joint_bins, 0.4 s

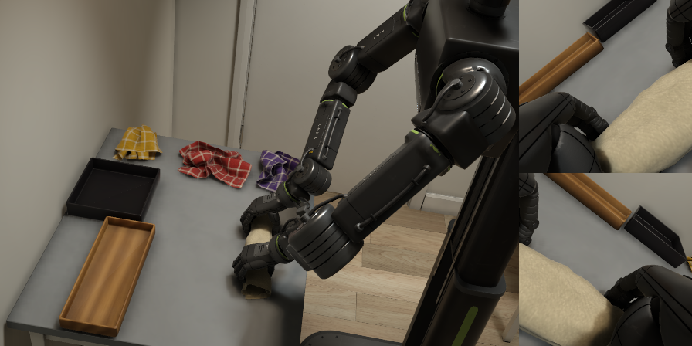R joints 33 23 -98 85 -11 -57 106, 385 -29 15, 2 12 -99, 100 1 2, 44, tips 12 7 104, 17 64 106, 3 64 105, -11 65 102, -23 60 92. L joints 45 30 -116 90 -11 -56 123, 381 95 15, 3 -12 -99, -100 -1 -2, 43, tips 14 -3 104, 18 -59 106, 3 -59 105, -11 -57 103, -24 -54 92. Torso joints 912. Base. Camera 336 1093 1111, 5 -78 -63, -98 -15 11

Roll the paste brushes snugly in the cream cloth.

128 128 128 128 128 128 128 93 128 128 128 128 128 128 128 128 128 128 128 128 128 128 128 128 128 128 128 128 128 128 89 128 128 128 128 128 128 128 128 128 128 128 128 128 128 128 128 128 128 128
